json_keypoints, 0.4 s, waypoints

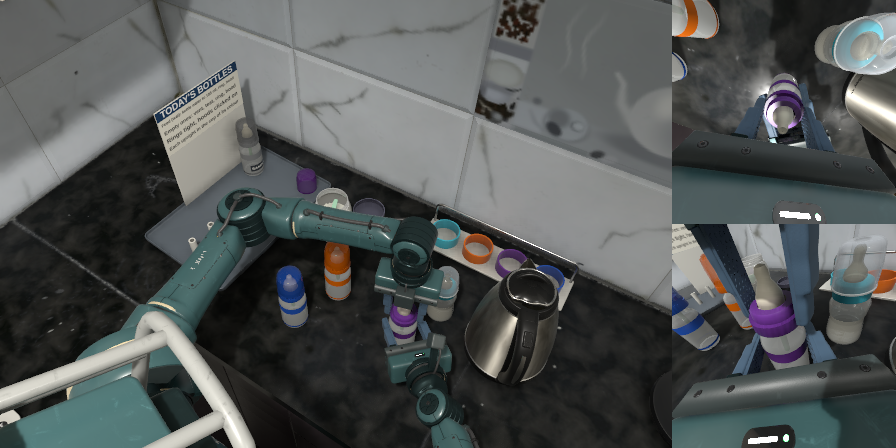R 501 217 69, 25 93 -26, 97 -26 0, 54. L 500 214 117, -1 0 -100, 72 -70 0, 51. Base. Camera 167 -205 998, 27 58 -77, 89 -45 -2
{"right": {"points": [471.1, 104.9, 100.5, 465.4, 226.2, 68.8, 536.5, 207.3, 69.0]}, "left": {"points": [501.2, 214.7, 237.3, 525.7, 189.7, 117.2, 475.1, 238.9, 117.3]}, "base": [0.0, 0.0, 0.000]}

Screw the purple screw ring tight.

{"right": {"points": [472.3, 104.6, 100.8, 469.9, 224.9, 69.1, 533.5, 208.2, 69.2]}, "left": {"points": [499.5, 216.5, 236.0, 498.1, 184.2, 116.2, 502.3, 246.8, 115.7]}, "base": [0.4, 0.8, 0.000]}
